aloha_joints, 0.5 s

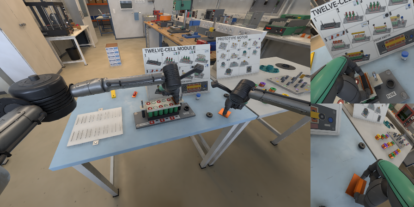R joints 88 55 -94 93 46 -73 87, 599 -323 20, 1 0 -100, 78 -63 1, 21, tips 15 22 124, 15 71 125, 6 45 63, -10 42 56, -22 42 51. L joints 92 20 -88 93 46 -77 104, 582 -41 102, 11 -29 -95, -94 -35 0, 21, tips 15 -22 124, 15 -72 126, 7 -45 63, -10 -43 56, -22 -42 51. Torso joints 243. Base. Head 6 35. Camera 143 9 452, 74 8 -67, 10 -99 -1
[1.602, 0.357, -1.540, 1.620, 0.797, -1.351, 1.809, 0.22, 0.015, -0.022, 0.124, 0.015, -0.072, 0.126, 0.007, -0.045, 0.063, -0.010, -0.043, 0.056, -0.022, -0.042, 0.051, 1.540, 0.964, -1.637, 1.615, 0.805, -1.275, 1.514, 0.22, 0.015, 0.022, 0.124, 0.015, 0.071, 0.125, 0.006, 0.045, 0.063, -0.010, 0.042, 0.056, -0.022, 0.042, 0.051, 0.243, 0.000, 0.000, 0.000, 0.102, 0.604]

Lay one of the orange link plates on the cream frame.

[1.596, 0.350, -1.547, 1.613, 0.788, -1.354, 1.810, 0.06, 0.016, -0.036, 0.121, 0.017, -0.058, 0.122, 0.007, -0.044, 0.063, -0.010, -0.043, 0.056, -0.021, -0.041, 0.052, 1.540, 0.964, -1.637, 1.614, 0.805, -1.275, 1.513, 0.06, 0.015, 0.035, 0.121, 0.017, 0.058, 0.123, 0.006, 0.045, 0.063, -0.010, 0.042, 0.056, -0.021, 0.041, 0.052, 0.243, 0.000, 0.000, 0.000, 0.103, 0.602]
